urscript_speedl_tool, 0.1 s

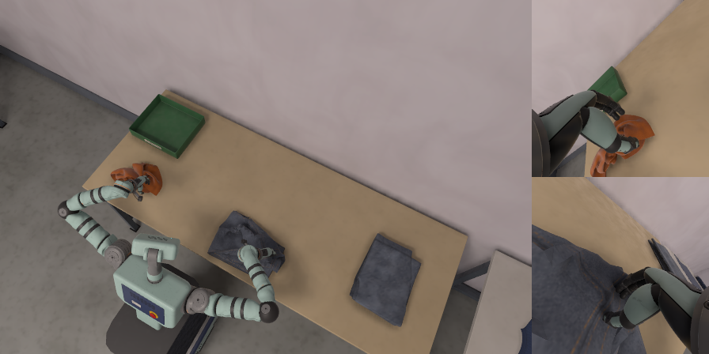R 34 1899 484, 0 100 0, 96 0 26, 36, tips 13 15 104, 18 65 105, 4 63 105. L -575 1721 778, 1 100 0, -32 0 -95, 43, tips 13 -12 105, 18 -67 105, 3 -68 105. Base. Camera 2741, 2 90 44, 100 -2 0

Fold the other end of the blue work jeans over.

speedl(in_tool([0.000, 0.000, 0.000, 0.00, 0.00, 0.00]), a=5) # right
rq_move(213) # right
set_thumb([0.010, 0.110, -0.030]) # right
set_index([0.000, -0.070, -0.020]) # right
set_middle([0.000, -0.040, -0.010]) # right
speedl(in_tool([0.000, 0.000, 0.000, 0.00, 0.00, 0.00]), a=5) # left
rq_move(117) # left
set_thumb([0.000, 0.000, 0.000]) # left
set_index([0.000, 0.000, 0.000]) # left
set_middle([0.000, 0.000, 0.000]) # left
set_base([0.000, 0.000, 0.00])
